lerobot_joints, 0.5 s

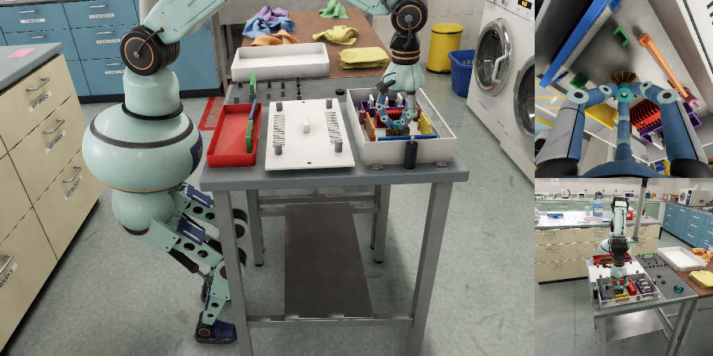R joints 17 40 69 4 61 -123, 572 -175 46, 0 0 -100, -26 97 0, 21, tips 0 -18 147, 17 9 147, -16 8 146. Torso joints 202. Base. Camera 276 -1119 513, -3 84 -54, 100 -1 -7
{"j1.pos": 16.8, "j2.pos": 40.3, "j3.pos": 68.6, "j4.pos": 3.7, "j5.pos": 61.2, "j6.pos": -123.1, "grip.pos": 15, "thumb_x.pos": 0.0, "thumb_y.pos": -18.5, "thumb_z.pos": 146.7, "index_x.pos": 16.6, "index_y.pos": 8.8, "index_z.pos": 146.8, "middle_x.pos": -15.6, "middle_y.pos": 8.3, "middle_z.pos": 146.3, "t1.pos": 201.9, "forward.pos": 0.0, "left.pos": 0.0, "turn_left.pos": 0.0}

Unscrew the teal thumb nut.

{"j1.pos": 16.5, "j2.pos": 40.1, "j3.pos": 69.0, "j4.pos": 3.2, "j5.pos": 60.8, "j6.pos": -165.9, "grip.pos": 4, "thumb_x.pos": 0.0, "thumb_y.pos": -7.7, "thumb_z.pos": 142.0, "index_x.pos": 4.9, "index_y.pos": -0.7, "index_z.pos": 140.5, "middle_x.pos": -3.1, "middle_y.pos": 4.2, "middle_z.pos": 140.4, "t1.pos": 201.9, "forward.pos": -0.2, "left.pos": 0.1, "turn_left.pos": 0.0}
